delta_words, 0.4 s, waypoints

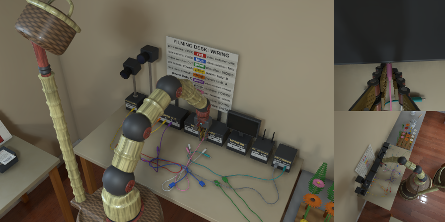R 201 1358 1436, 9 99 14, 85 0 -52, 11. Base. Camera 2271, -1 63 78, 100 1 0

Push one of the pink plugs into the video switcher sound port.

R right 3 away 6 close 5 B500500500
